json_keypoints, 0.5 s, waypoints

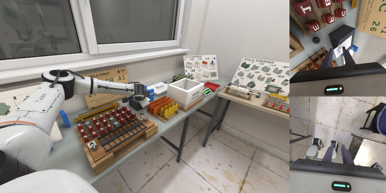R 319 -171 182, 0 0 -100, 1 -100 0, 32. L 630 546 85, 59 47 -66, 8 78 62, 40. Base. Head 43 28. Camera 136 62 495, 64 60 -48, 69 -73 0
{"right": {"points": [318.6, -170.7, 302.3, 318.4, -144.8, 182.3, 318.7, -196.8, 182.3]}, "left": {"points": [559.0, 490.1, 164.3, 632.2, 569.3, 103.7, 627.2, 522.6, 66.3]}, "base": [0.0, 0.0, 0.000], "head": [0.755, 0.497]}

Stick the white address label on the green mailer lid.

{"right": {"points": [318.8, -170.7, 302.2, 318.5, -144.8, 182.2, 318.8, -196.8, 182.2]}, "left": {"points": [562.4, 490.6, 160.3, 637.1, 575.2, 109.6, 632.1, 532.5, 67.0]}, "base": [-0.2, 0.0, 0.000], "head": [0.753, 0.498]}
